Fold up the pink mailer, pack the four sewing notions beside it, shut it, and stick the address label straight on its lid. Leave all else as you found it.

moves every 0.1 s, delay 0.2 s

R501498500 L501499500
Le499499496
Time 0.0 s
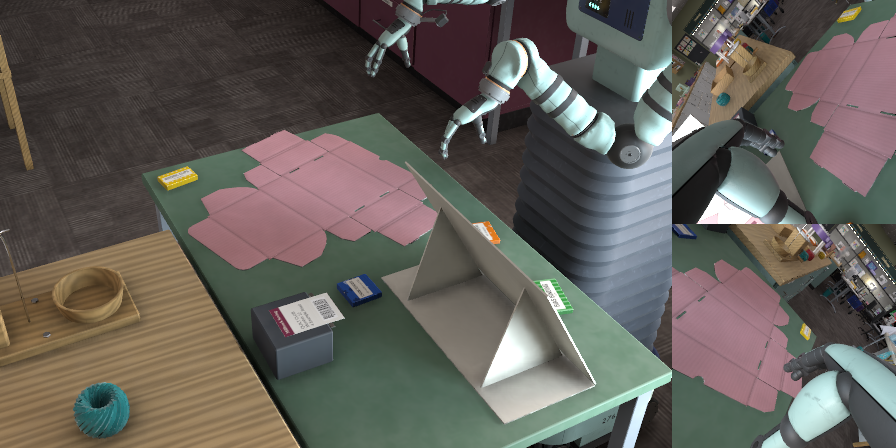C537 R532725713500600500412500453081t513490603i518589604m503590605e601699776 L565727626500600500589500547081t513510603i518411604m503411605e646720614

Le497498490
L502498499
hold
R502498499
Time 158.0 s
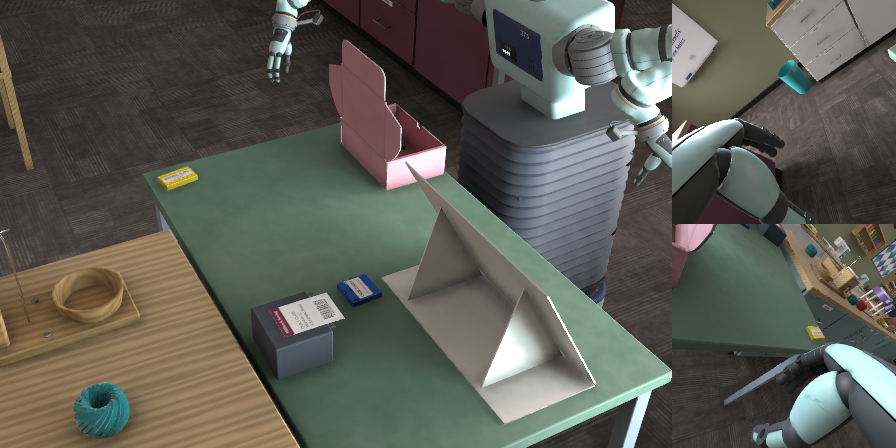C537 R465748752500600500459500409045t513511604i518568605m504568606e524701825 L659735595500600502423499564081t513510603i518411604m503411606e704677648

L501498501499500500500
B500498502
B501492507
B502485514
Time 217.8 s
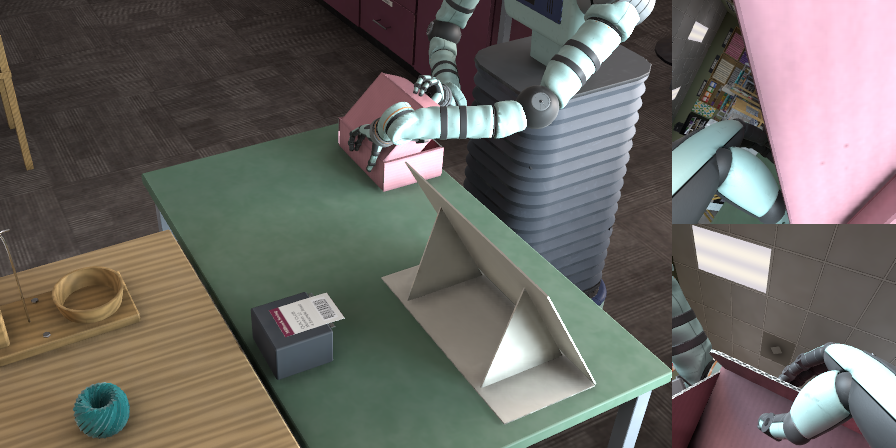C537 R549739694445512418487401494032t513521604i518563604m505568605e579745804 L515762672475596511543521412057t512493606i517425606m503423605e606716647

R494508494508507491500i500496501m499491500 Lt501505499
R494506495507506491500i500496501m499493500 Li501498499m500499500
R497503498504503495500t501507499i500497500m500499500 Lt501504499m500499500
Rt501514497i499491498m500497499 Li501497500
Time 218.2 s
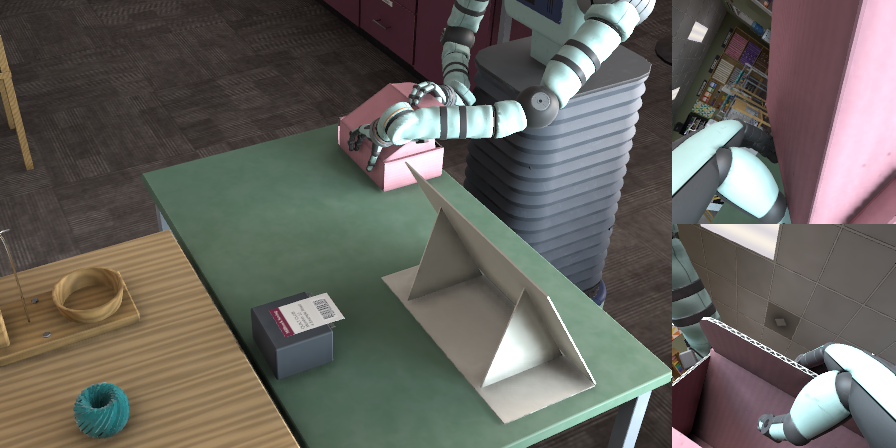C537 R547743693439527425475404486028t513520604i518562604m504560604e586747802 L515762672475596511543521412061t512496605i517423606m503421605e606716647

Rt502517495i499487497m500494498 Lm500499500
Rt500509497i499488497
R499501499500500499500t500502500i500490498m500493498 Lt502503500
Rt499496502i500492499m500496499
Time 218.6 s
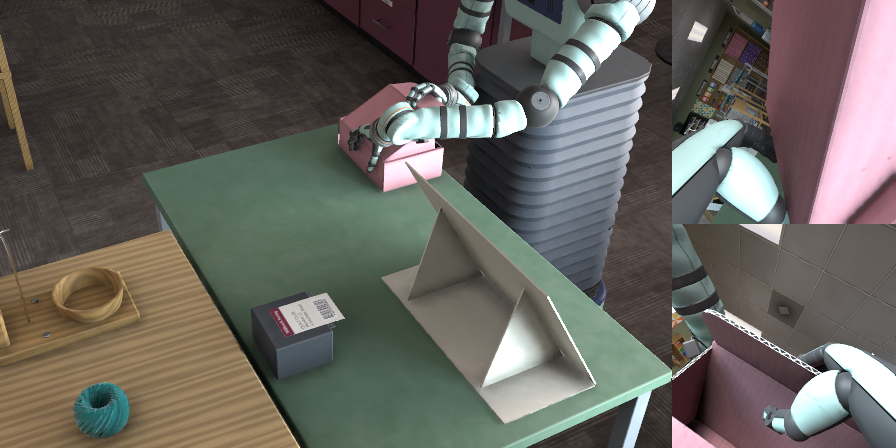C537 R547744693438531428471406484018t514531602i518562605m504562605e590748801 L515762671475596511543521412065t511498605i516422606m503421605e605716647

R498501498t499494502i500494499m500497499
R498499499500498500500t500497501i499496500m500498500
R499492500497494502500t500502500i500499500m500499500
R500484502494489503500t501504499i500500499m500501500
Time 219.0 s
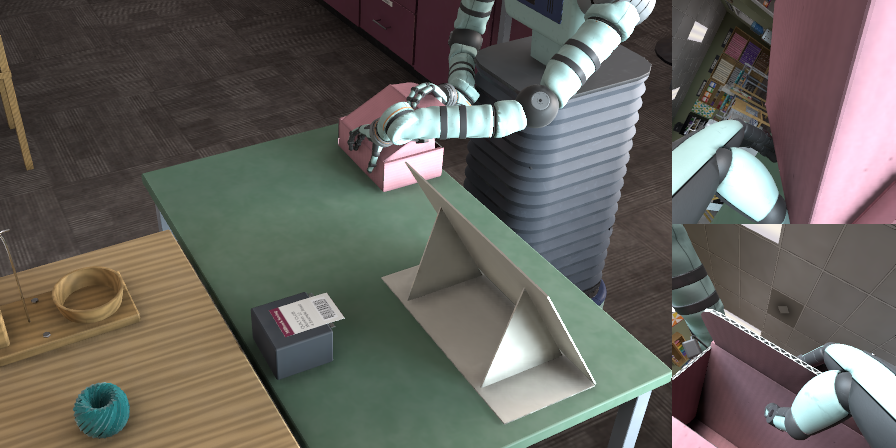C537 R547744693438532428470406484018t513530603i518561605m504561605e590748801 L515762671475596511543521412067t511500605i516421606m503420605e605716647

R502481504493486504500t501502499i500501500
R503479505493487504500t500500499i500503500m500503500
R504478504495490502500t500498500i500504500m500503500 Lt500501500i501499499m500499500
R505478503498494499500t500489502i500505500m500505500
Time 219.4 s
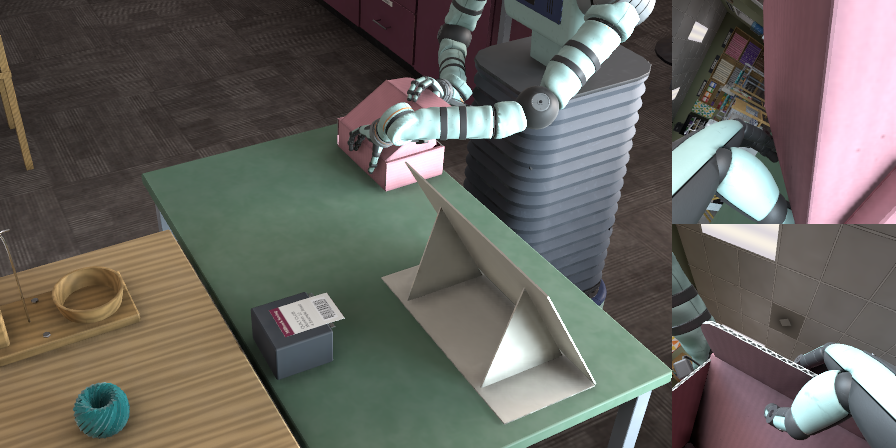C537 R547739693447525419476404487018t513531602i518561605m504562605e581745805 L515762671475596511543521412068t513501605i517420606m503420605e606716647

R508479503500497496500t500486502i500503500m500503500
R510481505501499496500t500487502i500501500m499501500 Li500498500
R513484507501500497500t499491501i500499500
R514488507501500498500
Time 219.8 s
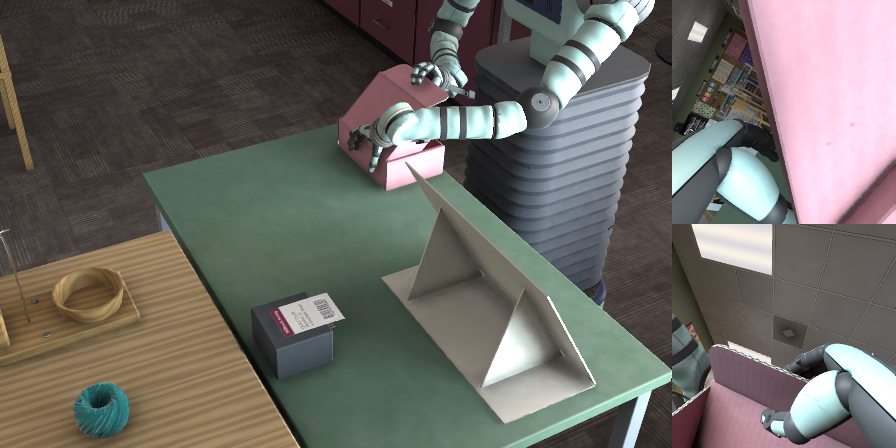C537 R550729695456523413475404487033t513521604i518567605m504566605e580744809 L515762672475596511543521412070t513502605i518420605m503419605e606716647

R509493504t500497500
R503497502 Li500501500
hold
hold
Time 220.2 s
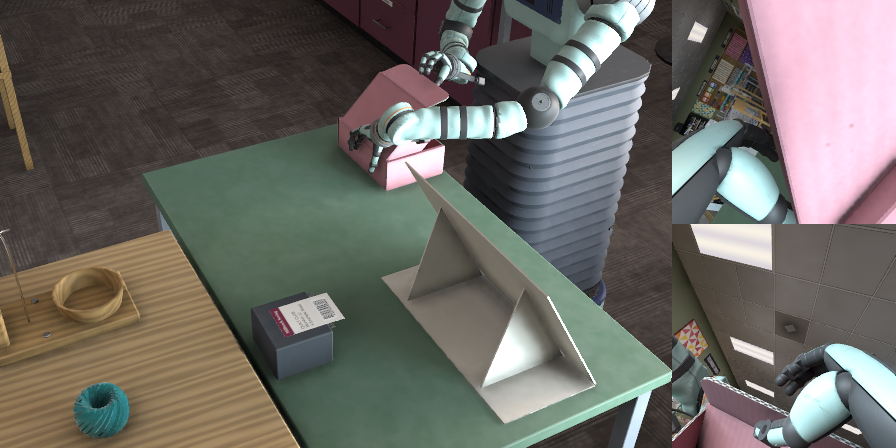C537 R554725697456525414472405486039t513514604i518566605m503566605e585745811 L516762672475596511543521412071t513502605i518418605m503419605e606716647

R500504504498498503500
R499508507497496506500
R499505505497497505500
hold
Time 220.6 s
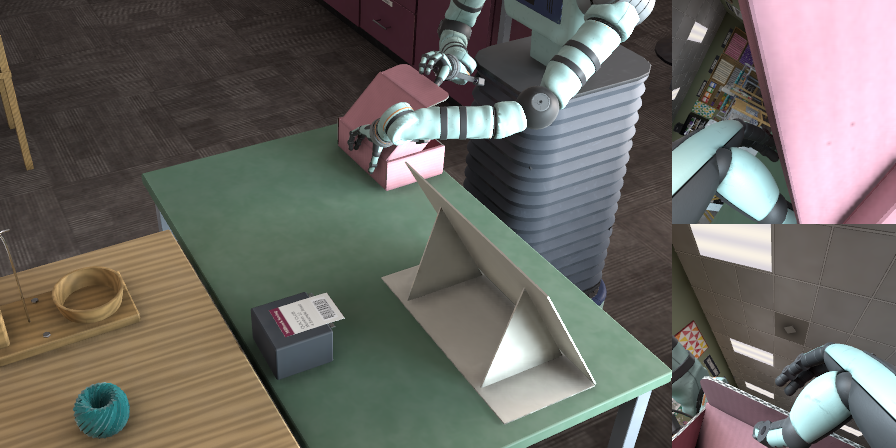C537 R554727698457523413476404487040t513514604i518566605m503566605e580743813 L515762672475596511543521412070t513502605i518419605m503419605e606716647

hold
Rt500503500i500497500m500497500
Rt500505500i500495500m500495500
hold
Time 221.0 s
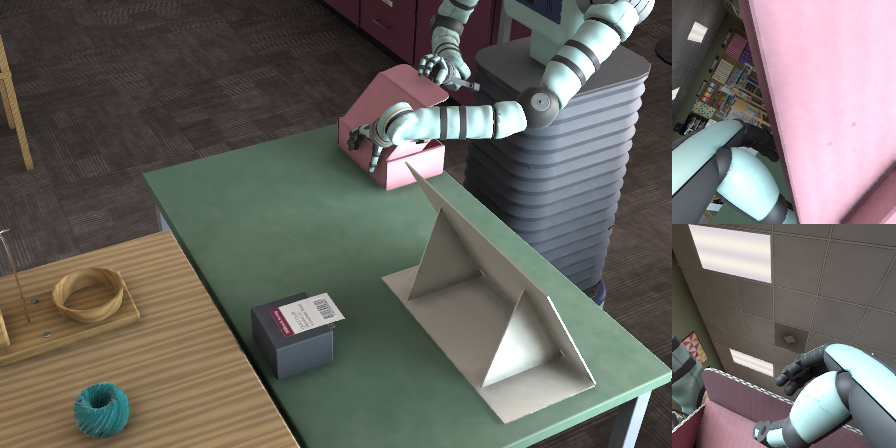C537 R553728699458520411479403489040t513514604i518566605m503566605e578743814 L515762672475596511543521412070t513502605i518419605m503419605e606716647

Rt500504500i500496500m500495500
Rt500504500i500496500m500495500
Rt500504500i500496500m500495500
Rt500504500i500496500m500495500
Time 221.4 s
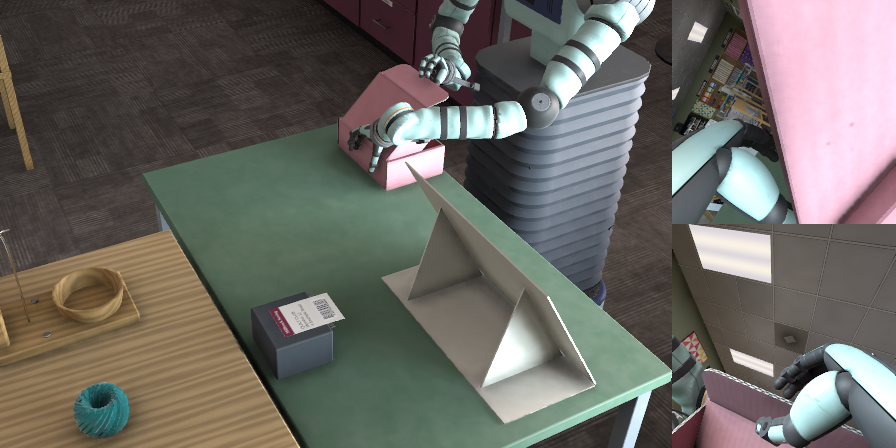C537 R553727699458520411479403489030t513518604i518561605m503561605e579743814 L515762672475596511543521412070t513502605i518419605m503419605e606716647

Rt500504500i500496500m500495500
Rt500504500i500496500m500495500
Rt500504500i500496500m500495500
Rt500504500i500496500m500495500
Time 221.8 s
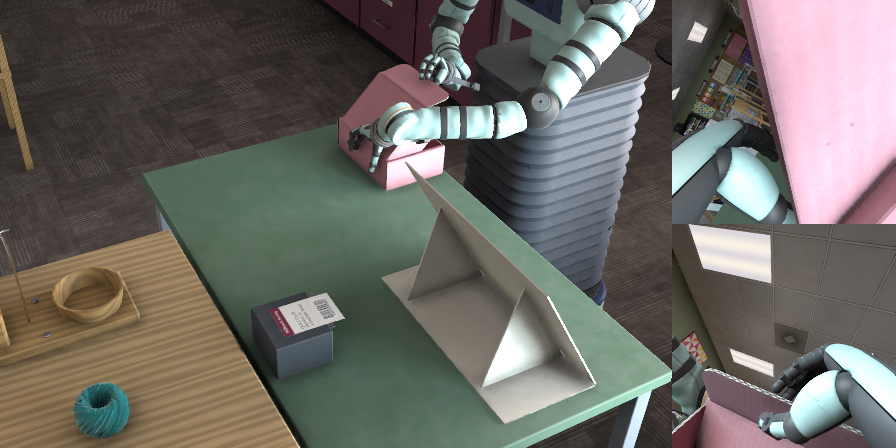C537 R553727699458520411479403489020t513523604i518556605m503554605e579743814 L515762672475596511543521412070t513502605i518419605m503419605e606716647

Rt500504500i500495500m500495500
Rt499504500i500495500m500495500
Rt499505500i500495500m500495500
Rt500505500i500495500m500495500
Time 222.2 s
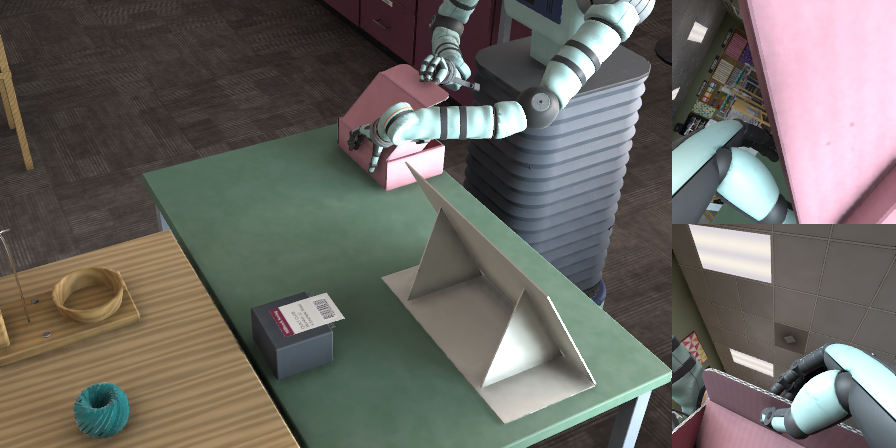C537 R553727699458520411479403489010t513527605i518551605m503548605e579743814 L515762672475596511543521412070t513502605i518419605m503419605e606716647

Rt500505500i500495500m500500499
Rt500501500m500498499
Rt501511496i499494497m501495497
Rt502520491i499488494m501491496
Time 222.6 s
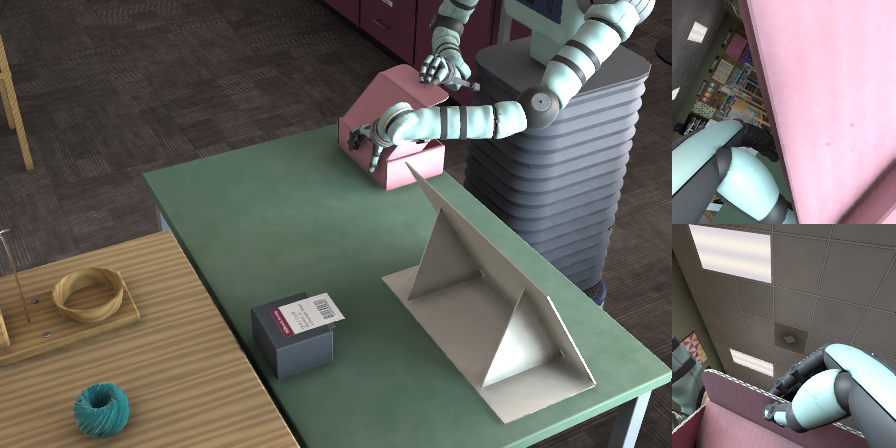C537 R553727699458520411479403489001t513531605i518545606m503546606e579743814 L515762672475596511543521412070t513502605i518419605m503419605e606716647

Rt504527486i498484491m501489495
hold
R501500501500500501500m500489495
R500508500498500505500m500489494
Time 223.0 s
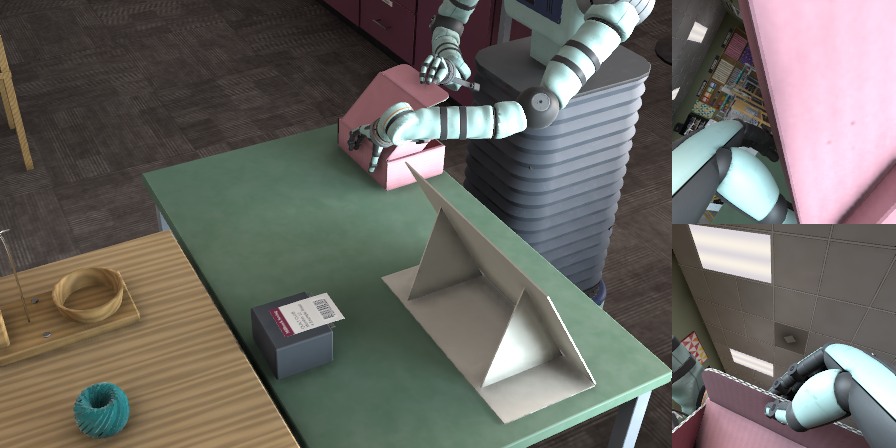C537 R553727699458520411479403489000t513534604i519543605m504544605e579743814 L515762672475596511543521412070t513502605i518419605m503419605e606716647

R498516499495500510500
R495519498494499512500
R492519495494499511500
R488517493495500509500i498486493m504486492 Li502500500
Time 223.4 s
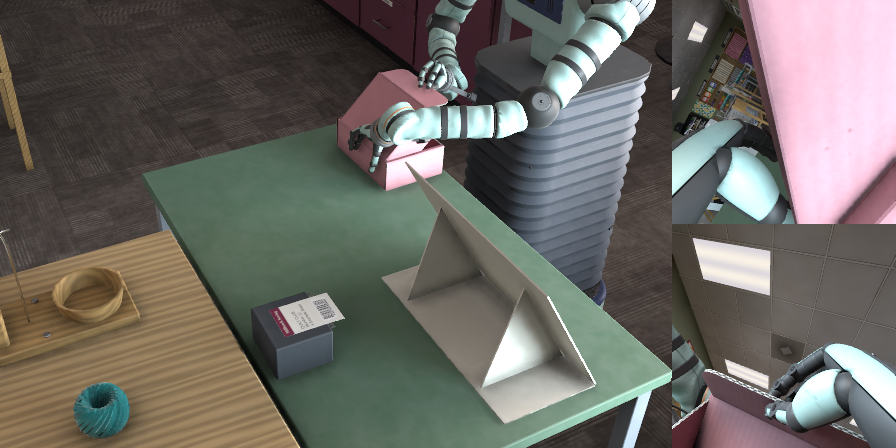C537 R553731699456510411489401494000t512533604i519542604m500546606e575742812 L516762672475596510544521412070t513502605i516419605m503419605e606716647

R485515491496500507500i498487494m504485493
R482512490
R481510489501500500500i499484492m503482493 Li505500500
R485508492
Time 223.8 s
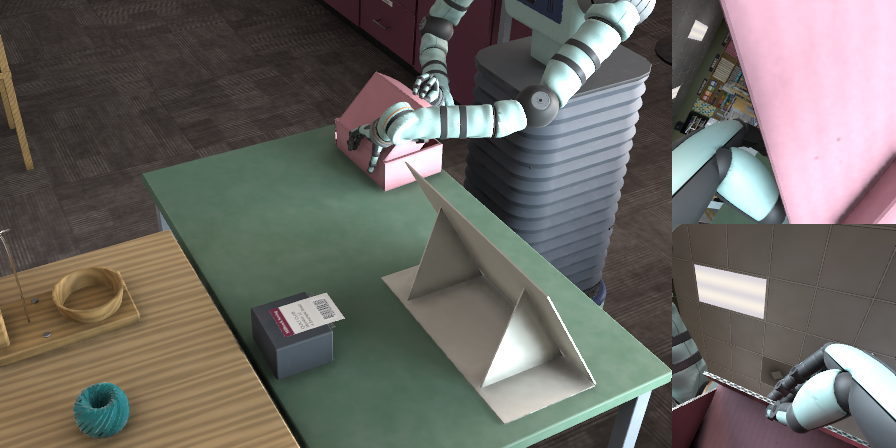C537 R549737696456495410504400503002t510533604i516543605m500552607e570741805 L515762671475596510544521413070t511502605i514420605m503419605e605716648

Li507499500
Lt503500500
Li507499501
hold
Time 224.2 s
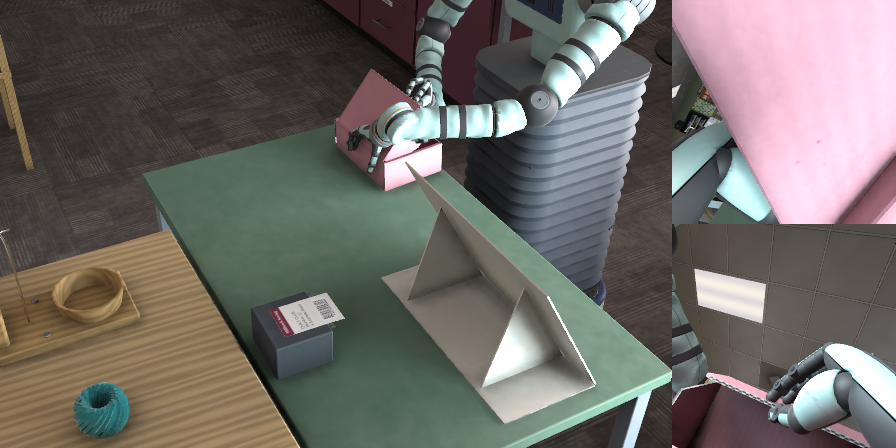C537 R546738694456493410507400505005t508533604i518543605m499558609e568740801 L515762671476596510545521413070t511502604i514420605m503419605e605715648

Lt503501500
Li507500500
R496504497t508526488i498485492m504476491
R498500495t506517493i498493495m504484494 Li508500500
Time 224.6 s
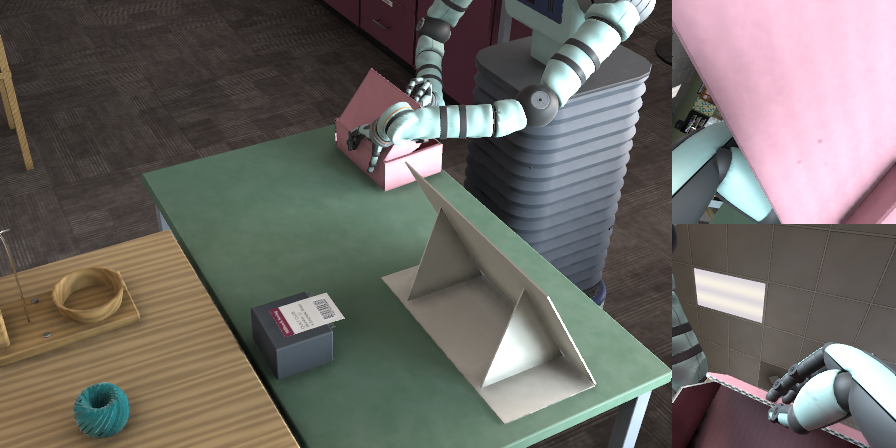C537 R546738694456493410507400505005t508532604i519543605m500558609e568740801 L515762671475596510545521413070t513502604i516419605m503419605e605716648

R499498494504500495500t505499499i500508500m503493496 Li508500500
R499500495505501494500t505489501i500512501m502501498
R499502497504502494500t505487501i500515501m501500497 Li504500500
R500502499503503494500t503488500m501499497 Lt499500500i503500500
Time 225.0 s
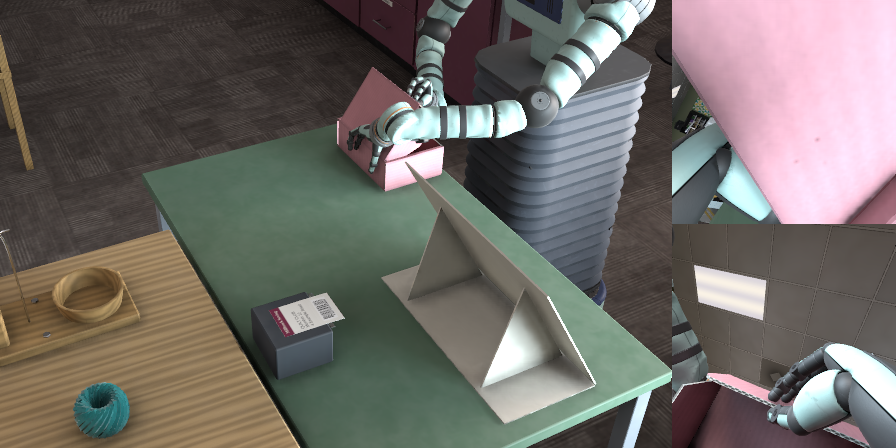C537 R546737693456496410504400503009t509531604i517546604m502559608e568740801 L515762671475596511544521413070t514502605i520419605m503419605e606716647

R501503500503503495500t501495500i500505500m502497497 Lt498500500
R502503500503503495500t500499500m501495497 Li502501500
R501503500503503496500m500493498
R501503500502502497500m500492498 Li501501500
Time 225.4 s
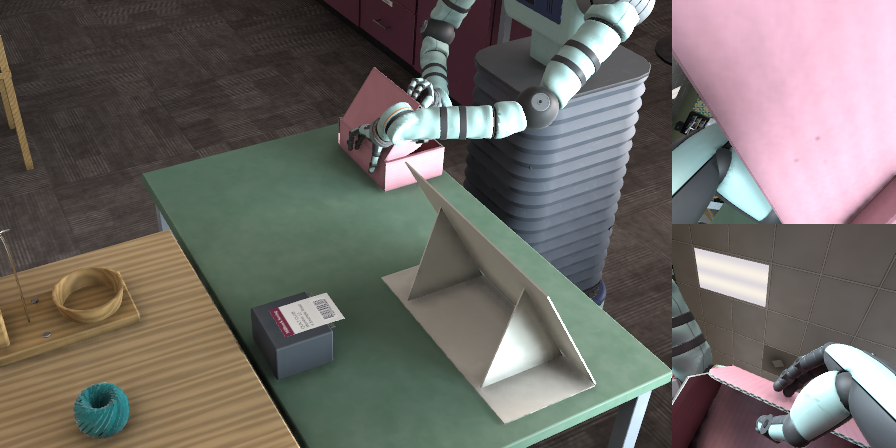C537 R546739693452503413496400498030t513519605i517559605m504563605e572742802 L515762671475596511544521413071t513502604i521419605m503419605e606716647

R500502500502502496500e502501501
R500502500504504493500t500501500m499492499 Li501500500
R500503499507506491500m499492499 Li501500500
R501503499507507491500m499493499 Li499500500
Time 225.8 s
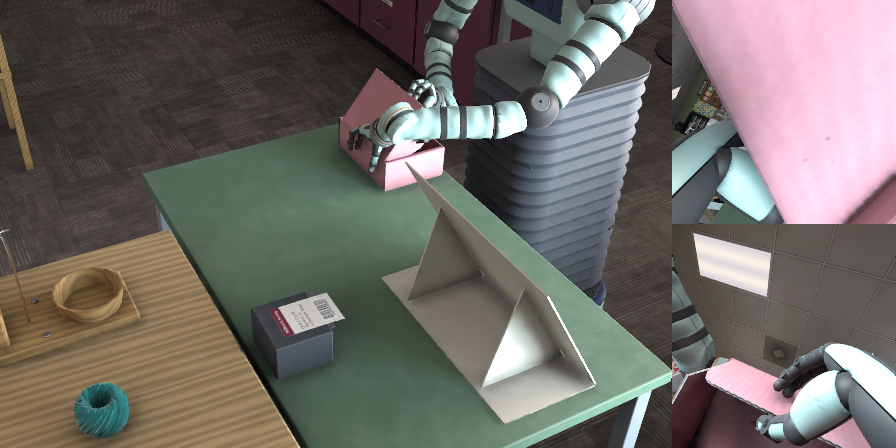C537 R546740693449508414491400495028t513519605i517559605m505561604e574743803 L515762671475596511544521413070t513502604i521420605m503419605e606716647

R500503499507508491500
R499503499508508491500 Li499500500
R499502499507507492500m500499501 Li499500500
R500500499504504495500m500501502 Li499500500
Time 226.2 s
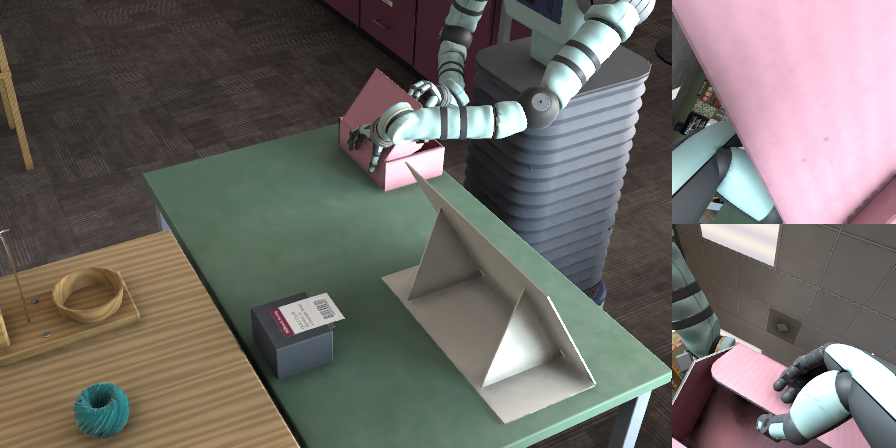C537 R545742692442527423475404485024t513520605i517559605m504554603e587747802 L515762672475596511544521413070t513502604i519420605m503419605e606716647

Rm499502502 L501499501500500500500
Rm499504502
hold
Rm500505501
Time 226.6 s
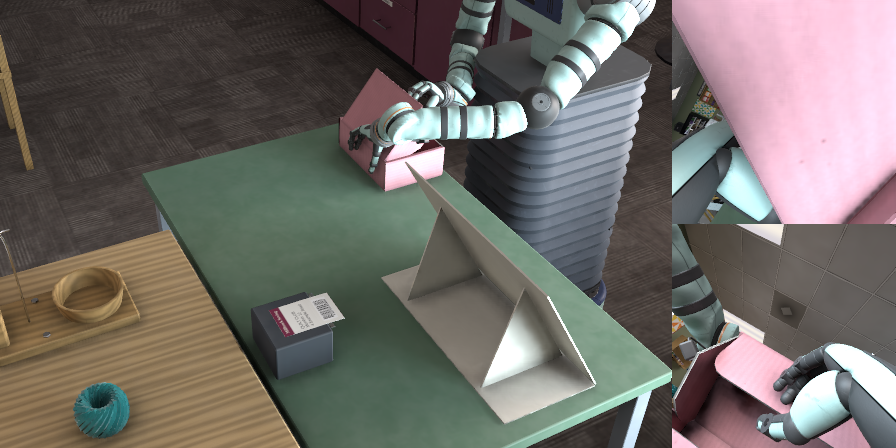C537 R545743692440532427470406483024t513520605i517559605m503554604e592748801 L516762672475596511544521413070t513502604i518420605m503419605e606716647

hold
Rm500505501
hold
R501499500500500499500t499498500i500501500m500505501 Lt500499500
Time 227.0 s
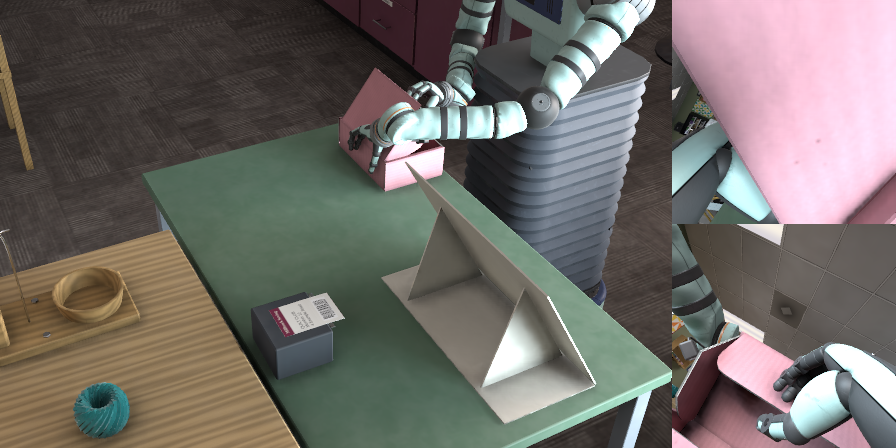C537 R545743692440532427470406483025t513520605i517559605m503557605e592748801 L516762672475596511544521413070t513502604i518420605m503419605e606716647

R509496502503503494500t499493500i500506500m500510501e517502499
R519491504506505488500t500498500i500502500m500505501e535504498
R522486507508503485500t500494500i500506500m501509500e537502499
R520483509508501485500t500490500i500509500m501513499e522500501 Lt500501500
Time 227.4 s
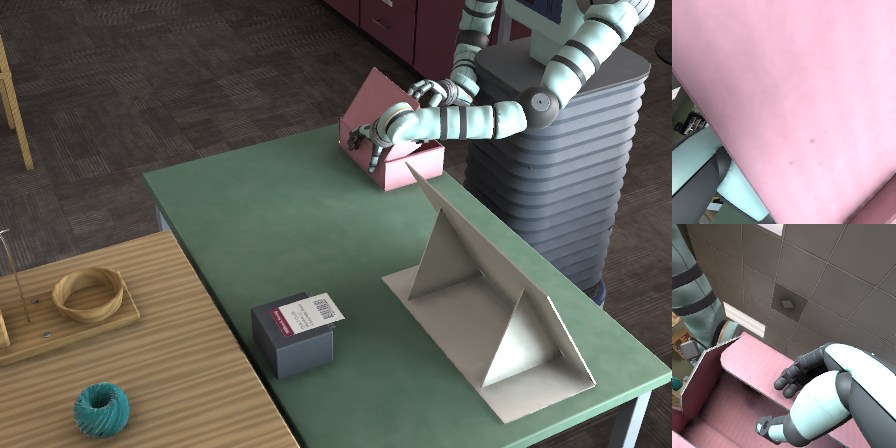C537 R548742693440538430464409481034t512517605i517562605m503564606e595749801 L515762672475596511544521413070t513501605i518420605m503419605e606716647

R517477509508500485500t500487500i500513500m501517499e499500501
R513472508508500484500i500509500m500513499e479500495
R504466503507500486500m499501500e465499485
R495462499506499489500m499495500e455496474 Li500499500
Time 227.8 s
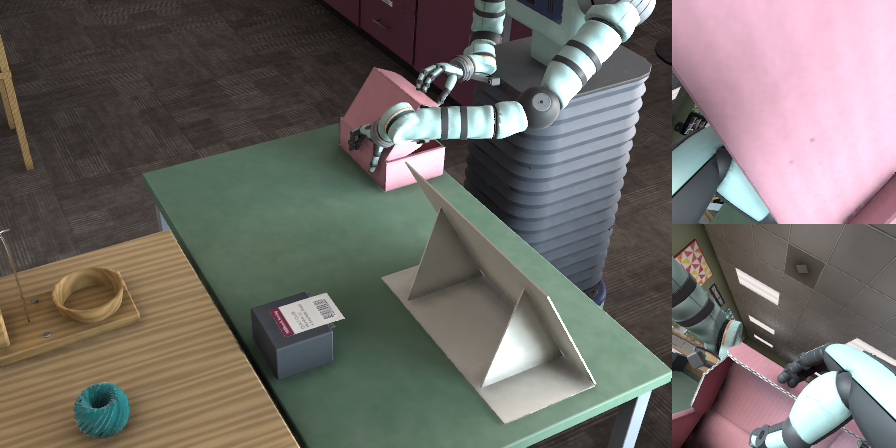C537 R556734697450559437443423472057t513506605i517573606m504580605e604749801 L516762672475596511544521413070t512502604i518420605m503419605e606716647

R488460496506499491500e445491469
R482462494505500492500m500497500e437482467 Li500500501
R474471489505500490500m500498500e435473469 L501498500i500501500
R468482486506500488500e440468474 Li500501500
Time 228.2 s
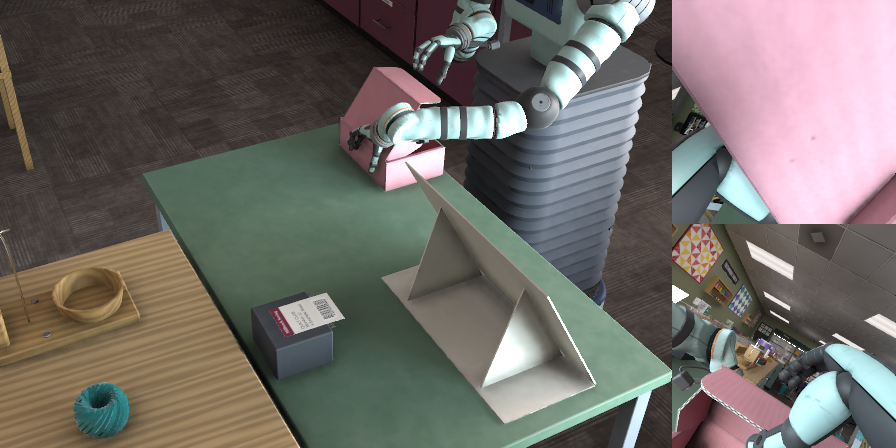C537 R553718696462572442432436465061t513503605i518575605m503577605e585747792 L515762672475596511544521413071t513502604i518419605m503419605e606716647

R478490490505501491500e462477484
Re486491494
hold
R502498502
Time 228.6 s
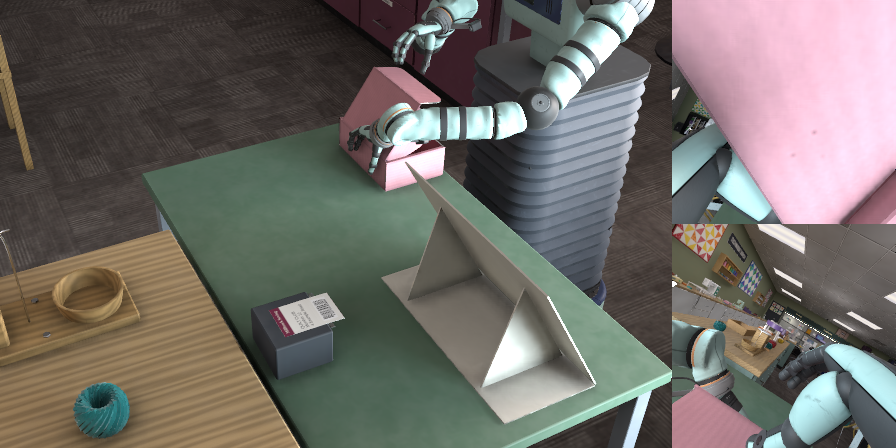C537 R543713691472581448423449461060t513503605i518575605m503576605e561736781 L515762671475596511544521413070t513502604i518420606m503419605e606716647

hold
hold
hold
R500499500
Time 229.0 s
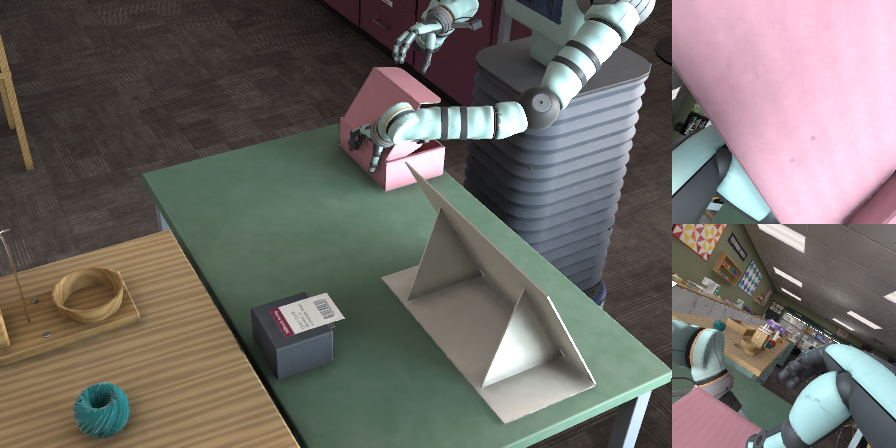C537 R543712692472581448424449461060t513503605i518575605m503576605e561736781 L516762671475596511544521413070t513502604i518420606m503419605e606716647

hold
hold
R498512499500500499500
R495525497
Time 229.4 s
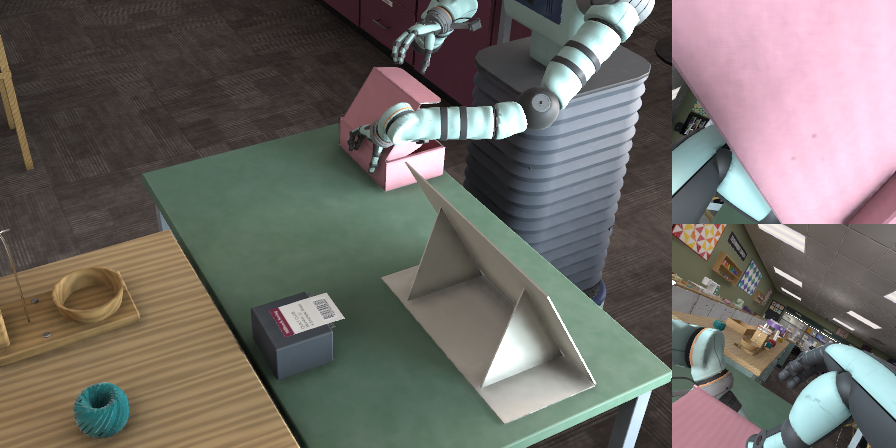C537 R543712691472581448423449461060t513503605i518575605m503576605e561736781 L516762671475596511544521412070t513502604i518420606m503419605e606716647

R498529499500500499500
R502530502
R501530502e515510515
R499530500501500499500e513507511
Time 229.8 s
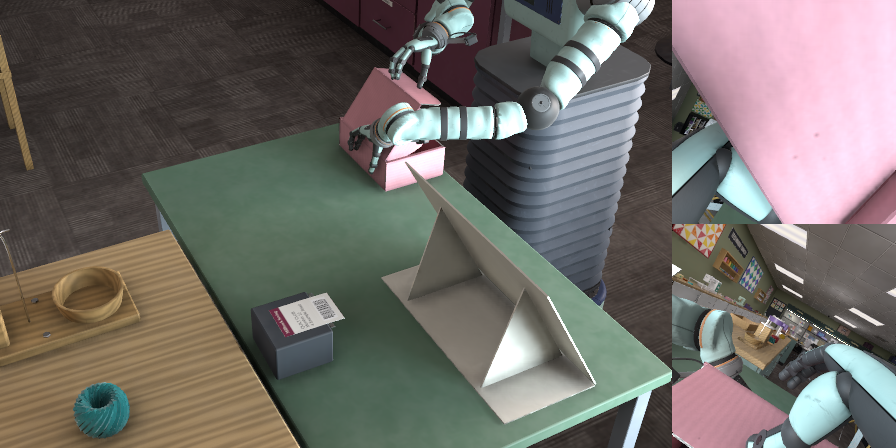C537 R542723691474581448423450461060t513503605i518575605m503576605e564738785 L515762671475596511544521413070t513502604i518420606m503419605e606716647

R497526498503500495500e504502504
R495521498505500490500e496498498
R495519498506500487500e494497495
R497518498506500489500
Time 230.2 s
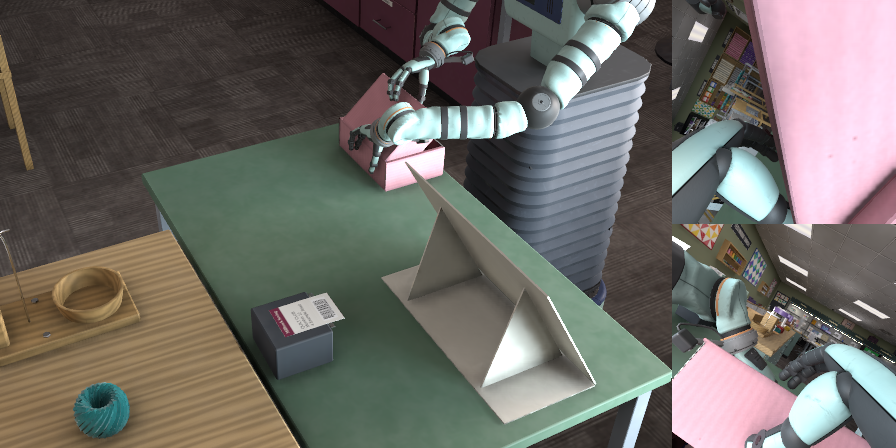C537 R541736690478584451420456460061t513502605i518575605m503576605e569741789 L516762672475596511544521412070t513502604i518420606m503419605e606716647

R502517501501500498500t498502499
R507516504497500506500
R509517505t499504500i500498500m500498500
R508516505500500500500
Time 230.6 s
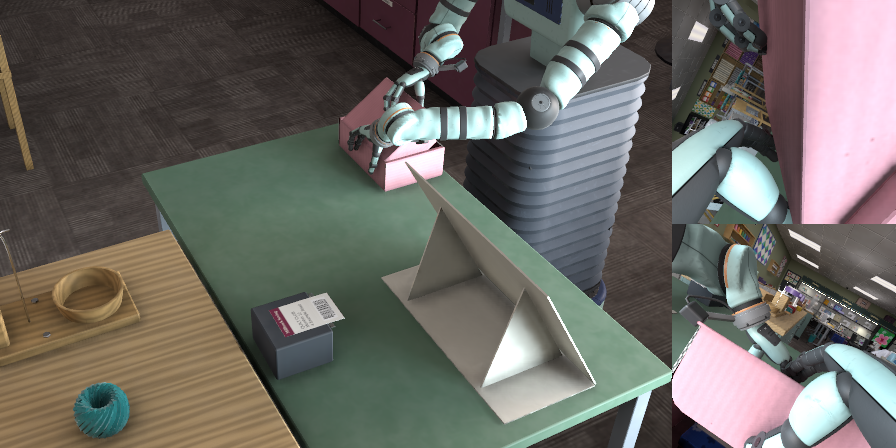C537 R541745690485587454417464458063t513501604i518576605m503577605e571742790 L515762671475596511544521413071t513502604i518419605m503419605e606716647

R505512503505501494500t501501500i500499500m500498500
R503507501510501491500t501499500i500501500m499499500
R502503500512501489500t501498500i500503500m499500500
R502502500512501488500t500497500i500504500m499501500e487492482
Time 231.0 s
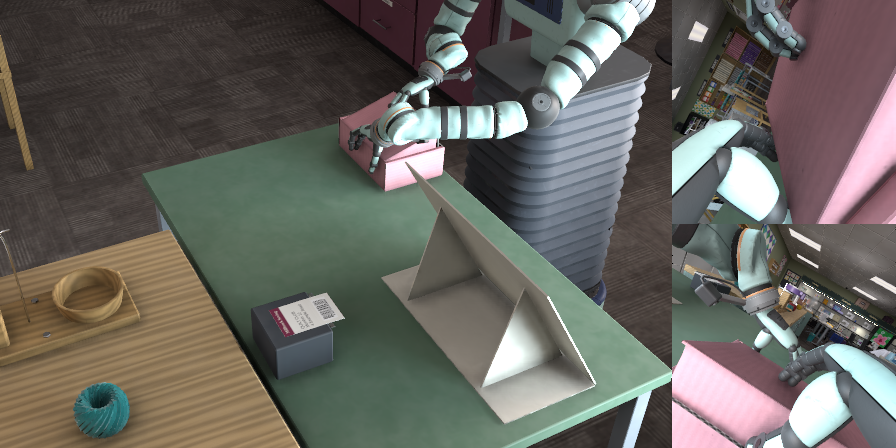C537 R544750692489591460415471457063t513501604i518575605m504578604e571742790 L516762672475596511544521413071t513502604i517419605m503419605e606716647

R501503500510501487500t500497500i500504500m499502500
R500504500508500486500t500497500
R499504500507500486500m499502501
R498504499507500487500
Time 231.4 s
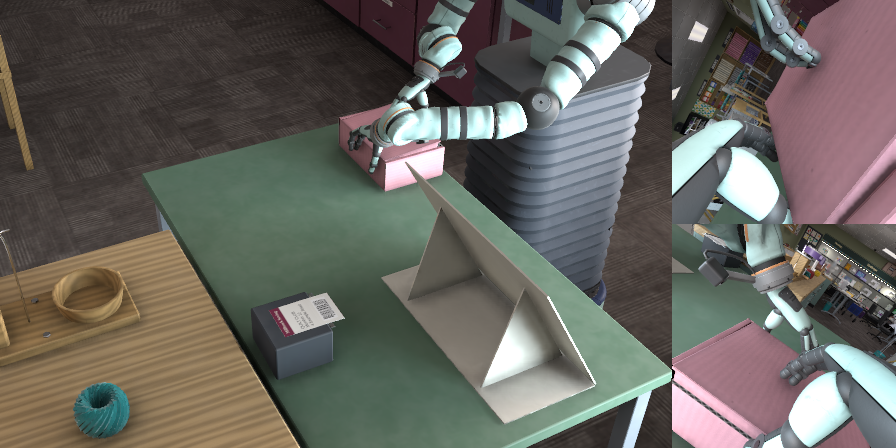C537 R544752692505596473411492455069t513498604i518579605m504580604e567740785 L516762671475596511544521413071t513502604i518419605m503419605e606716647

R499503500505500491500
hold
hold
Rm498501503 Lt500499500
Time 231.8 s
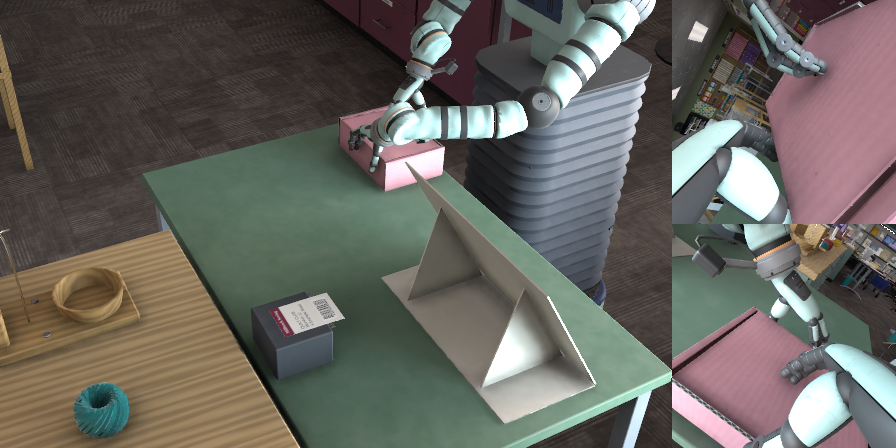C537 R544752692518596480411508455071t513497604i518580605m504581603e562736781 L516762672475596511544521413070t512502604i517420605m503419605e606716647

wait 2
R503493501 L498481492i501500499
R505481502 L498464485t500497500i501502500m500503500
R505472502m499499500 L509460483498500500500t500492500i500507500m500509500e509490480
R507472503t500501500m501498499 L524464483496500500500t500488500i500513500m500512500
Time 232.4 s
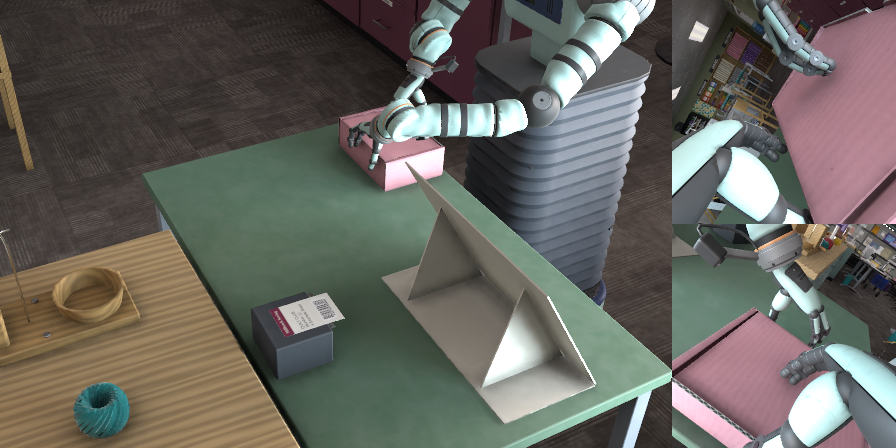C537 R545749692519596481411509455072t513497604i518580605m503582606e559734780 L515755668475596511544521413068t513501605i518420605m503420605e606713644

R506482503 L536471485494500500500t500488500i500512500m500512500
R503492502i500501500 L542478487492501499500t500499500i500501500m500501500
L544482488491501499500t501489499i499506500m500504500
Rt499501501 L540484489491500499500t500499500i500503500
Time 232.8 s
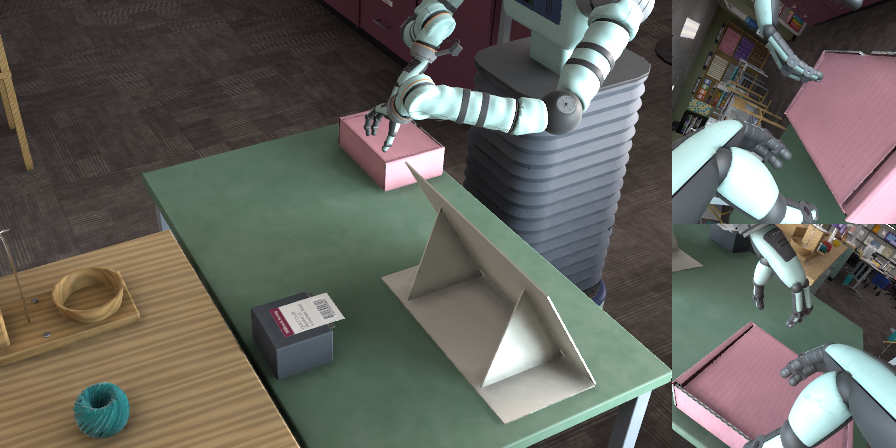C537 R547741693520596481411509455070t513497604i518580605m503580605e555731779 L528742661475597501544513411045t513489605i518432605m503432605e619711632

L525491494495500498500t500496500i500505500m500505500
L509497499t500493499i500505499m500503499
Lt501482497i500511498m500506499
Lt500499500i500502500m500501500
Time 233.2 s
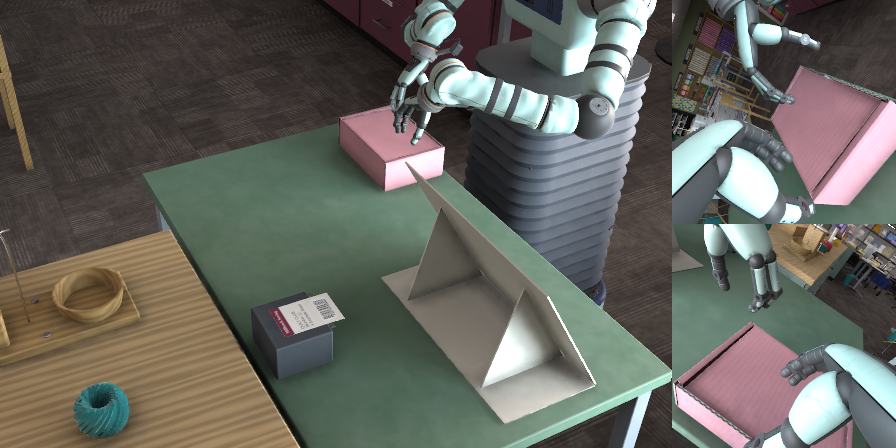C537 R546741693520596481411509455070t513498605i518580605m504580605e555731779 L540738657476597493544505410036t513484604i518437605m503436605e628709625

Lt500506501i500496501
L501498501t499510501
L501497501
R501498501
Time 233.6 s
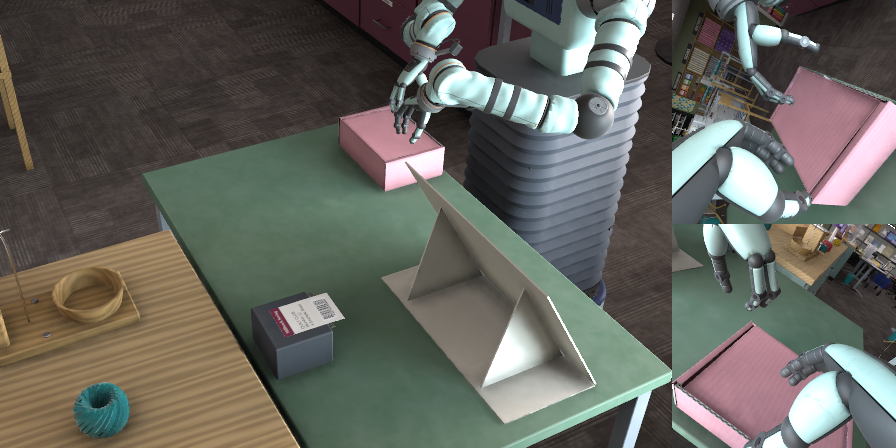C537 R546741693520596481411510455069t513498605i518580605m504580605e555731779 L539739657477597494544505410031t513482604i518438605m503437605e628709625

hold
hold
hold
R496498502499501503500
R485496503498502509500
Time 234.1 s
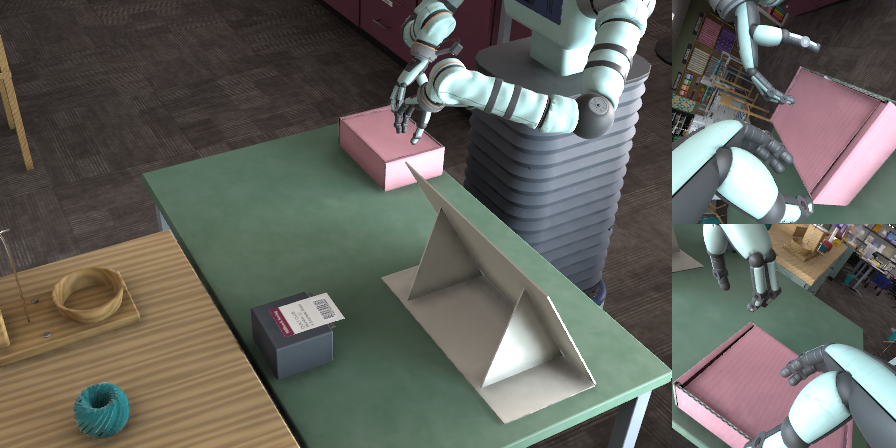C537 R546741693520596481411510455069t513498605i518580605m504580605e555731779 L540738657477597494544505410036t513485604i518436605m503437605e628709625

R471492505497503518500e492495510
R457485508496504528500e486490517
R448475511495503537500e482487522
R445462514494500545500e480484528
